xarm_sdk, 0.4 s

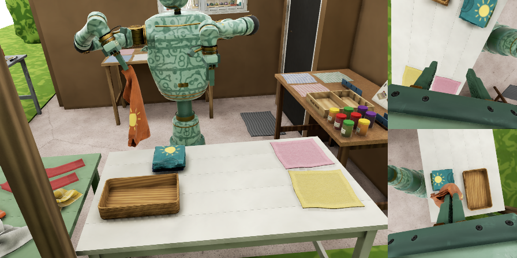R 469 -252 1363, 10 43 -90, 99 5 13, 4. L 515 115 1291, 1 0 -100, -100 -9 -1, 60. Base. Camera 1763 -19 1736, -88 3 -48, 7 100 -5
right.set_servo_cartesian([469.1, -251.9, 1362.6, 171.5, -25.1, 96.4])
right.set_gripper_position(29)
left.set_servo_cartesian([514.9, 115.0, 1290.6, -179.7, 0.0, -84.6])
left.set_gripper_position(464)
base.move(0.0, 0.0, 0.0)

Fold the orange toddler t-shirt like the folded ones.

right.set_servo_cartesian([470.6, -250.9, 1363.1, 172.1, -25.0, 96.2])
right.set_gripper_position(0)
left.set_servo_cartesian([515.7, 116.4, 1290.0, -179.7, -0.1, -84.6])
base.move(42.1, 108.4, 0.1)
